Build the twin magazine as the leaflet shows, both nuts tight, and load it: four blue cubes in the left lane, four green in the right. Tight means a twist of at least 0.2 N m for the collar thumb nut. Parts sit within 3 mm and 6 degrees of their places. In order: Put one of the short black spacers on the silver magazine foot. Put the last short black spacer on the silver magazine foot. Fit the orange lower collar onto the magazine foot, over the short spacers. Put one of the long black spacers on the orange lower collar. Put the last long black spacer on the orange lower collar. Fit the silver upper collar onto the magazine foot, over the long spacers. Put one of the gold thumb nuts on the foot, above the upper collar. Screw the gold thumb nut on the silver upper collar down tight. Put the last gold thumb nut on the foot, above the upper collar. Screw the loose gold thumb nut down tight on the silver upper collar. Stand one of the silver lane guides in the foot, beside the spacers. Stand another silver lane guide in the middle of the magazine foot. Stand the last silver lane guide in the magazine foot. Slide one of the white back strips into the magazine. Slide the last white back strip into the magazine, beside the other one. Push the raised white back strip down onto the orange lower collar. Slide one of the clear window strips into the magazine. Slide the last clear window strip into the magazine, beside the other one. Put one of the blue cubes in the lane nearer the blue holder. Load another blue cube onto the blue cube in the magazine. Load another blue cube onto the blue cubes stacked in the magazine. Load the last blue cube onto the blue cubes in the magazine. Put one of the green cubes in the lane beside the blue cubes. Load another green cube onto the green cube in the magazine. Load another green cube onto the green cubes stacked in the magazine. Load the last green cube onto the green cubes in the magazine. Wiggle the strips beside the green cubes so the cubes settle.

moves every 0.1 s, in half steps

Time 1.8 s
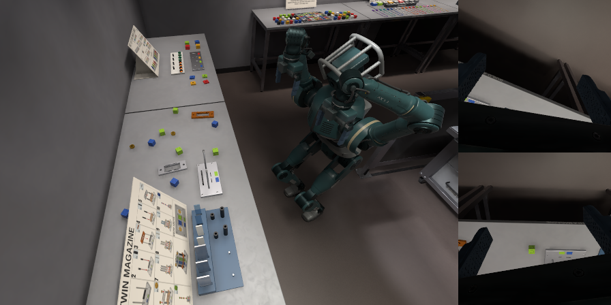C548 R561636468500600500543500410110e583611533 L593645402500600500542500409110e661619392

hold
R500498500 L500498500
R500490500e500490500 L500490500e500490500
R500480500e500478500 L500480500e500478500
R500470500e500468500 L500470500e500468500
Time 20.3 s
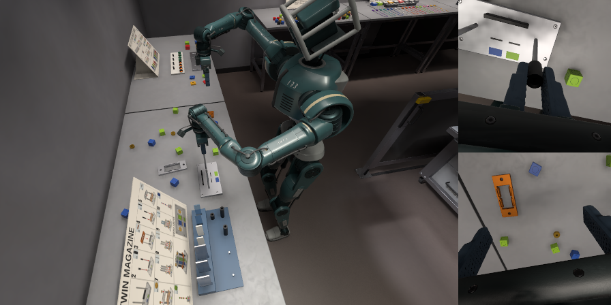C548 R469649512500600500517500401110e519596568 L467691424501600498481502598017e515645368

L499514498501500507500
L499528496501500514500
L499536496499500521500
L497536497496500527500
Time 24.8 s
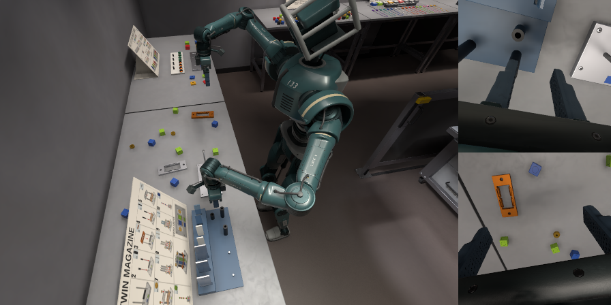C548 R469649512500600500517500401110e519596568 L481705363501600501482500598040e549645332

L471534443
L485526469
hold
hold
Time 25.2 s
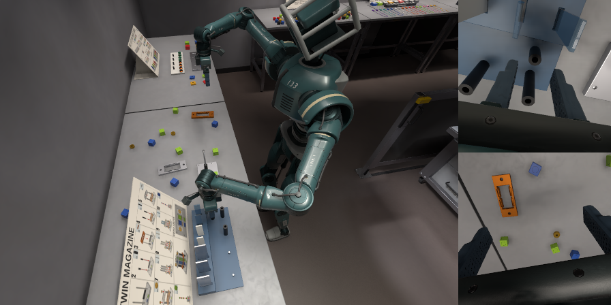C548 R469649512500600500517500401110e519596568 L478709357501600500482500598040e549646332

hold
hold
L498516501
L497532500
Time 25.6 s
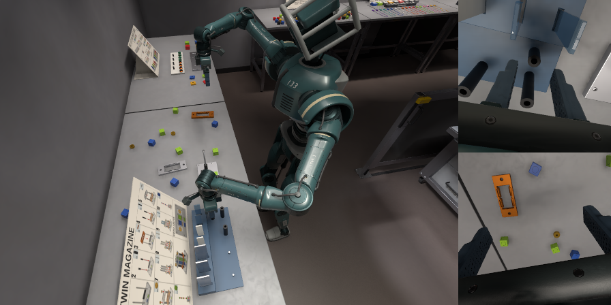C548 R469649512500600500517500401110e519596568 L478711358501600500482500598040e548647333

L498544501
L500546500
L500542500
L500534500
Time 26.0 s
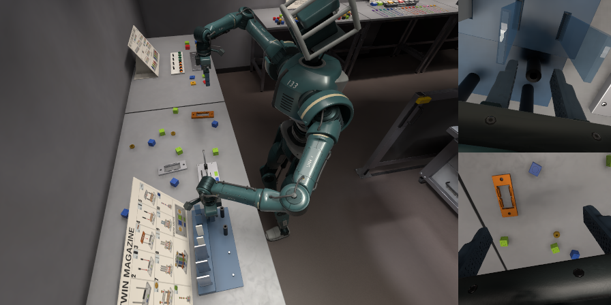C548 R469649512500600500517500401110e519596568 L478721358501600500481500598040e548650334

L500520500
hold
hold
hold
L500500500500500500472
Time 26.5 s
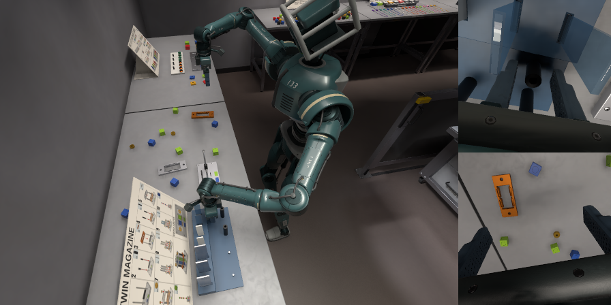C548 R469649512500600500517500401110e519596568 L478722358501600500482500598040e548651335

hold
hold
hold
hold
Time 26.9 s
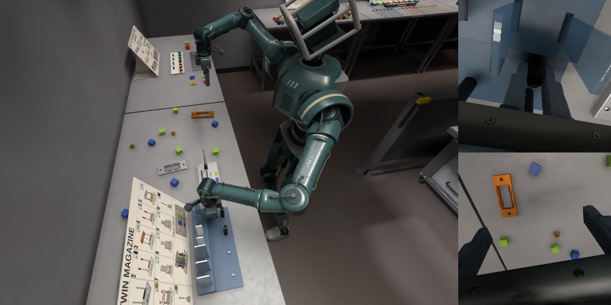C548 R469649512500600500517500401110e519596568 L478722358501600500482500598017e548651335

hold
hold
L500500500500500500493
L500500500500500500504
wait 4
L500480500
L500458503
L498434520
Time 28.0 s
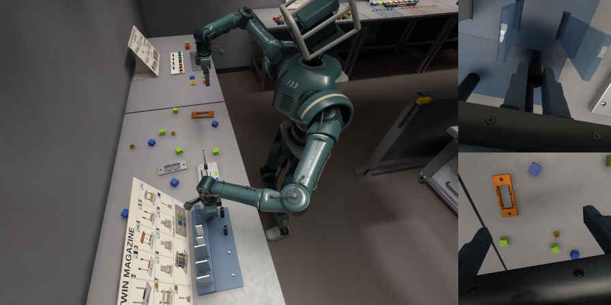C548 R469649512500600500517500401110e519596568 L478718358501600500482500598017e548650334

L496422539e491470495
L494418562
L492420579500500500500
L493422589
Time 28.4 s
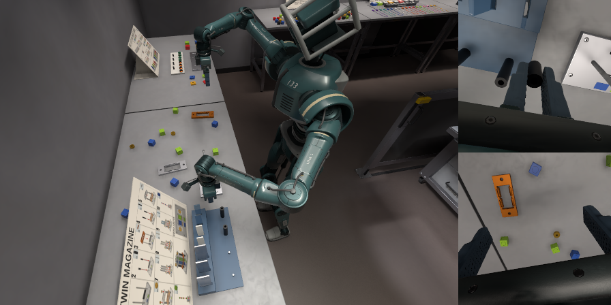C548 R469649512500600500517500401110e519595568 L477701370500600500482500598017e544645335

L493422592
L491426590501502502500
L493434583
L495456563
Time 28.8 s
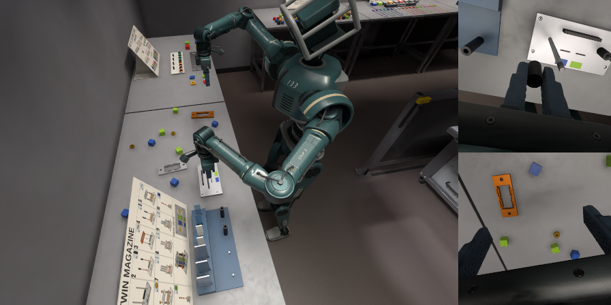C548 R469649512500600500517500401110e519595568 L476685389499600500483500598017e533641341

L496480545
L498496523
hold
hold
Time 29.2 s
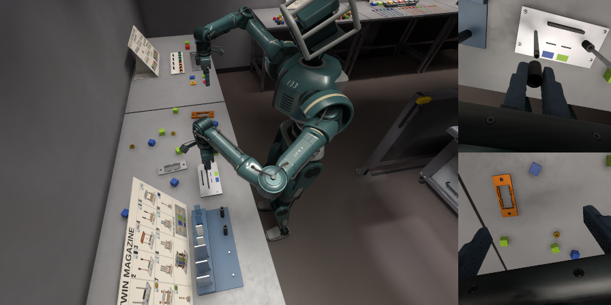C548 R469649512500600500517500401110e519595568 L475682395499600500483500598017e530641344

L490504498
L482508497499500498500
L486506499
L494502499
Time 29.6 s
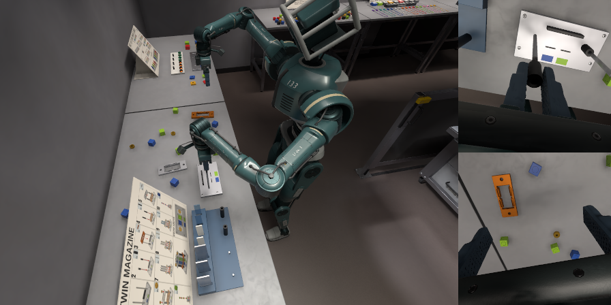C548 R469649512500600500517500401110e519596568 L473683395500600500483500598017e529641346

hold
hold
hold
L498504501
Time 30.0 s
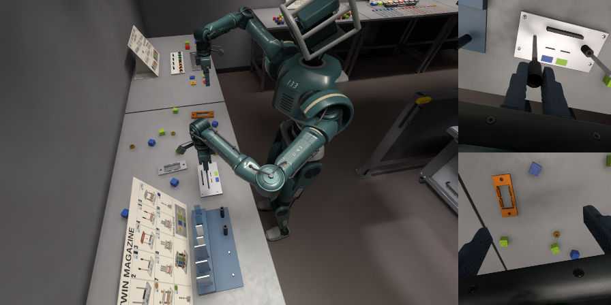C548 R469649512500600500517500401110e519596568 L473683395500600500483500598017e529641346

L498508501
L501512502
L501512502
L500512503497500500500
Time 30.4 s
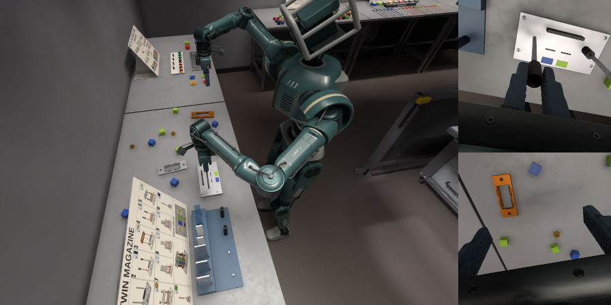C548 R469649512500600500517500401110e519596568 L473686395500600499483501598017e529642346

L500510503
L501510504497500500500
L501512504
L501512504
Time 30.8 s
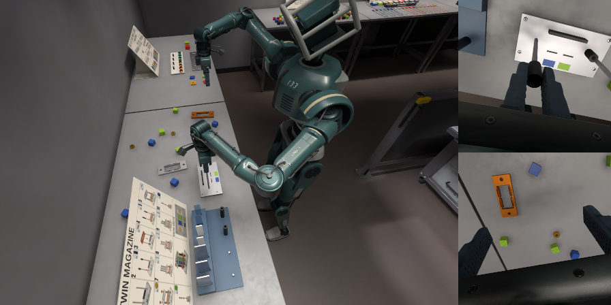C548 R469649512500600500517500401110e519596568 L472688395500600497482503598017e528643347

L501512504
L501512504
L501512504
L501508504
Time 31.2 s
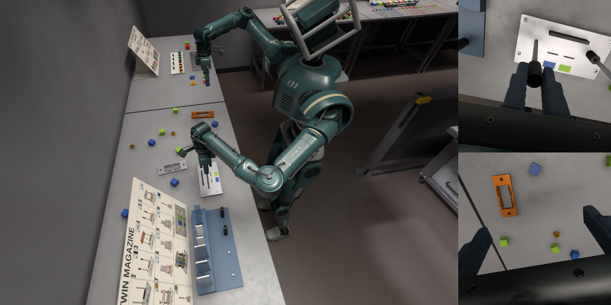C548 R469649512500600500517500401110e519596568 L472690395500600497482503598017e528644347

hold
hold
L501514502504500507500
L500528500504500515500
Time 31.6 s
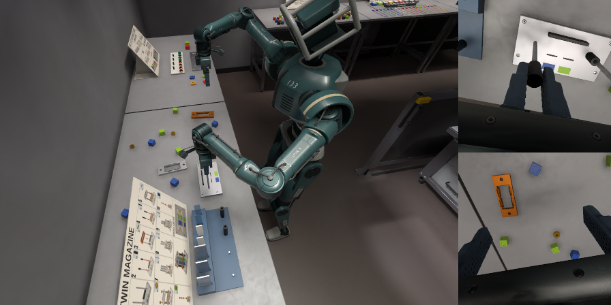C548 R469649512500600500517500401110e519596568 L472692395496600498482501598017e529644346

L500536500501500523500
L500538500498500525500
L498540501496500527500e526512481
L498540501496502527500
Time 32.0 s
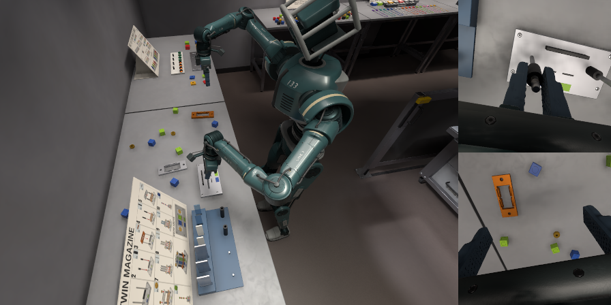C548 R469649512500600500517499401110e519596568 L472700394477597495482500598018e535648342

L498540501496502527500
L498540501498500523500
L500544500497500513500
L500544500
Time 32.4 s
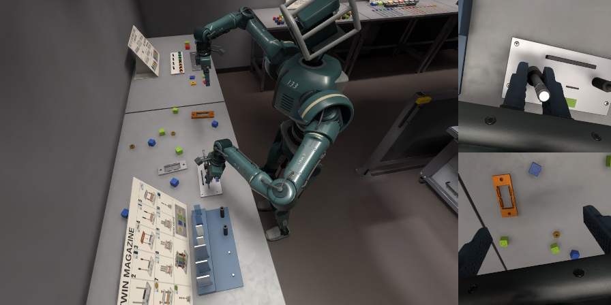C548 R469649512500600500517500401110e519596568 L472709394463593493482500598017e540652340

L501546502498500501500
L501546502
L501542502
L500536500
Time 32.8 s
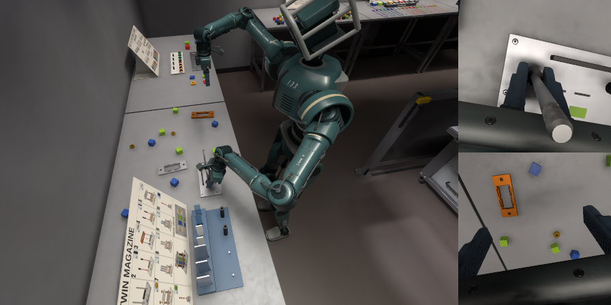C548 R469649512500600500517500401110e519596568 L472718395463593493482500598017e540656342

L500520500
hold
L500500500
hold
R498504501500500500472 L500500500500500500515
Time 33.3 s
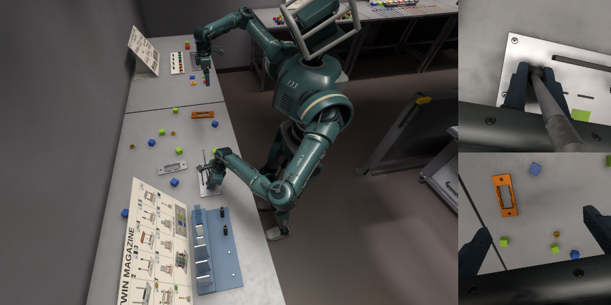C548 R469649512500600500517500401110e519596568 L472720395463593493482500598017e541657342

R495518507
R491536515500502500500 L500496500
R486564527500504500500e496538514 L500478500
R479586538500504500500e496548517 L500456500
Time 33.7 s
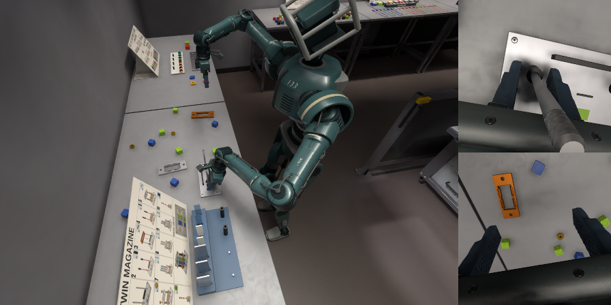C548 R467657515500600500516500401083e518600569 L472718395463593493482500598032e540656342

R475600542500506500500e497550515 L500434500500500497500
R475604542500506500500e493554511 L502422499502500490500
R473602543501506502500e494548508 L500420497506500472500
R474602544501506502500e495534504 L502422499509498454500
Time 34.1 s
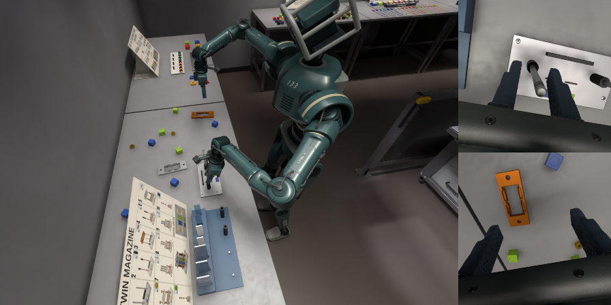C548 R462679524501600500511500401082e517611572 L472703394472596495482500598032e537649341

R474604544500506500500e494538502 L503420503510500453500
R475604542500506500500e487546497 L507420499508500462500
R476602540500506503500e488538495 L522428477504500476500
R478594536500504503500 L539448450
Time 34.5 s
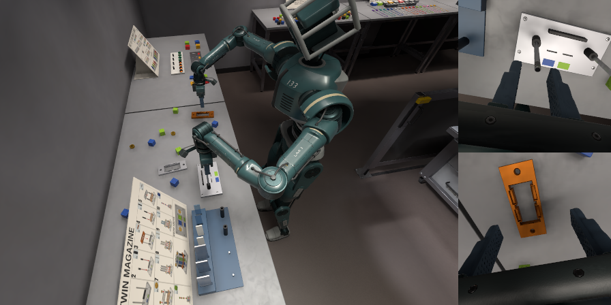C548 R456702534501600500507500400082e514619571 L474686393499600500483500598032e531641343

R486570524501504502500 L554474424
R492548512 L565496410
R495524504 L571510407
L570512411
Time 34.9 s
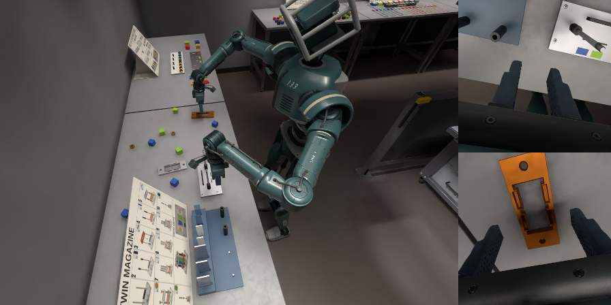C548 R454713537500600501505501400082e512623569 L488683375499600500482500598032e548639330

L552516434
L532518458
L513514481
L503504495
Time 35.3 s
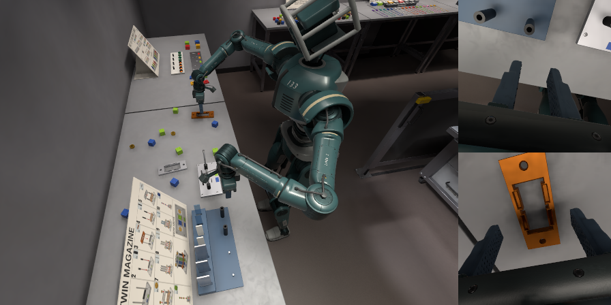C548 R454713537500600501505501400082e512623569 L495687365499600500482500598032e560638325

hold
hold
R500516500
R498534501
